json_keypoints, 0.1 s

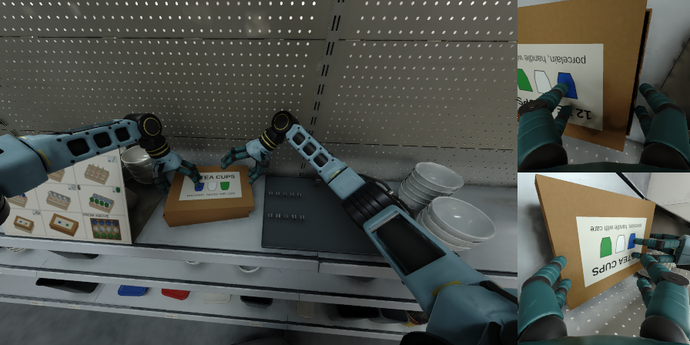R 592 -9 124, -1 69 -73, 1 73 69, 100, tips 19 -59 131, 19 58 131, -19 58 131, -19 -58 131. L 590 190 91, -1 -17 -99, 0 99 -17, 96, tips 19 56 132, 19 -56 131, -19 -56 131, -19 56 132. Base. Head -8 42. Camera 138 -11 524, 73 -11 -67, -15 -99 0
{"right": {"points": [593.3, -90.9, 211.9, 592.0, -52.5, 83.2, 593.0, 35.2, 165.8], "thumb": [18.7, -58.5, 131.4], "index": [18.6, 58.2, 131.1], "middle": [-18.6, 57.8, 130.9], "ring": [-18.6, -57.5, 130.9]}, "left": {"points": [591.9, 210.6, 209.3, 590.1, 247.7, 81.2, 590.6, 133.0, 100.8], "thumb": [18.5, 56.4, 131.7], "index": [18.6, -56.1, 131.2], "middle": [-18.6, -56.1, 131.3], "ring": [-18.6, 56.2, 132.0]}, "base": [0.0, 0.0, 0.000], "head": [-0.148, 0.735]}

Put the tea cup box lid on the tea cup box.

{"right": {"points": [593.6, -118.3, 199.6, 592.5, -70.6, 74.2, 593.2, 10.8, 162.8], "thumb": [18.7, -58.5, 131.5], "index": [18.6, 57.6, 131.6], "middle": [-18.6, 57.6, 131.3], "ring": [-18.6, -57.6, 130.9]}, "left": {"points": [590.4, 203.8, 215.3, 589.8, 250.7, 89.6, 590.1, 131.6, 102.2], "thumb": [18.5, 58.4, 130.7], "index": [18.6, -57.9, 130.9], "middle": [-18.6, -57.8, 130.9], "ring": [-18.6, 57.2, 131.4]}, "base": [0.0, 0.1, 0.000]}
